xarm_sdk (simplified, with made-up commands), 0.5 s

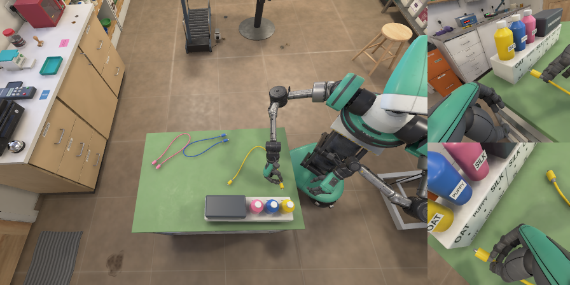R 541 -185 59, -15 76 -63, 70 -37 -61, 3, tips 15 34 125, 24 52 125, 6 51 126, -10 41 60, -22 41 54. L 453 -47 67, 13 -39 -91, -97 -24 -4, 28, tips 15 -26 124, 23 -68 125, 6 -68 125, -10 -40 66, -21 -39 60. Base. Camera 950 -203 1120, -30 -34 -89, -67 74 -6
right.set_servo_cartesian([541.2, -185.2, 58.9, -135.8, -28.4, 37.2])
right.set_gripper_position(24)
right.move_thumb(14.8, 33.8, 125.3)
right.move_index(23.6, 52.0, 124.7)
right.move_middle(6.0, 51.2, 125.7)
right.move_ring(-9.8, 41.4, 59.7)
right.move_little(-21.7, 40.6, 54.0)
left.set_servo_cartesian([452.7, -47.2, 66.6, -177.6, -24.2, -77.4])
left.set_gripper_position(246)
left.move_thumb(15.0, -25.6, 124.4)
left.move_index(23.3, -68.4, 125.2)
left.move_middle(6.0, -68.4, 125.1)
left.move_ring(-9.9, -40.4, 66.1)
left.move_little(-21.5, -39.3, 59.7)
base.move(0.0, 0.0, 0.0)

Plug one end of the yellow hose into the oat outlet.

right.set_servo_cartesian([562.8, -178.5, 53.0, -137.2, -14.2, 36.3])
right.set_gripper_position(0)
right.move_thumb(15.8, 45.8, 121.9)
right.move_index(23.1, 49.7, 123.9)
right.move_middle(5.6, 46.1, 123.5)
right.move_ring(-9.9, 41.3, 59.7)
right.move_little(-20.8, 40.7, 53.6)
left.set_servo_cartesian([453.3, -47.2, 66.6, -177.6, -24.2, -77.4])
left.set_gripper_position(250)
left.move_thumb(14.7, -24.9, 123.9)
left.move_index(23.3, -68.6, 125.2)
left.move_middle(6.0, -68.6, 125.1)
left.move_ring(-9.9, -40.6, 66.0)
left.move_little(-21.0, -39.2, 59.0)
base.move(0.1, 0.0, 0.0)
